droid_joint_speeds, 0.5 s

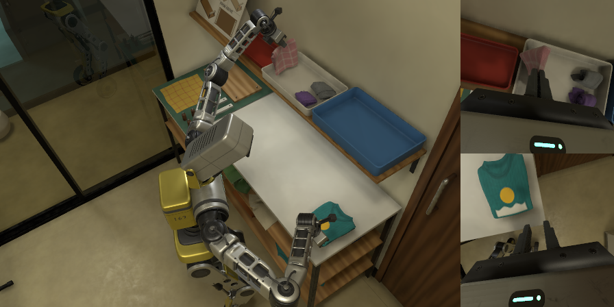R joints 93 59 -101 122 72 -68 -134, 435 -200 942, 32 12 -94, 34 -94 0, 26. L joints 137 54 -99 48 -99 97 11, 502 553 1328, 52 22 -82, 39 -92 0, 3. Torso joints 421. Base. Camera 103 -870 2331, 4 65 -76, 98 -18 -11

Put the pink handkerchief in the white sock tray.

[0.00, 0.00, 0.00, 0.00, 0.00, 0.00, 0.00, 0.77, -0.26, 0.05, -0.01, 0.20, 0.06, -0.08, 0.19, 1.00, 0.000, 0.000, 0.000, 0.000]
